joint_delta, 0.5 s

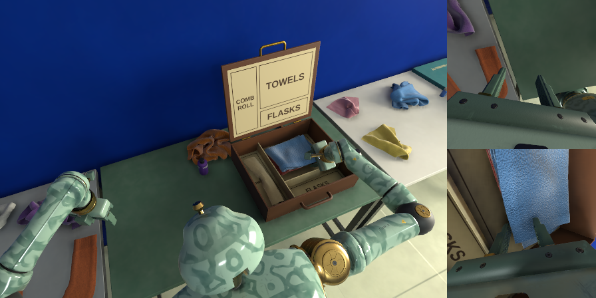R joints 135 97 -116 107 -119 70 -95, 530 -525 47, 54 0 -84, 84 0 54, 44. L joints 126 60 -80 110 154 -136 74, 503 297 193, 9 0 -100, -49 -87 -5, 59. Torso joints 156. Base. Camera 17 48 924, 62 -22 -75, -38 -93 -5

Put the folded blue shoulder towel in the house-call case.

R497527492521496428529500 B500500500
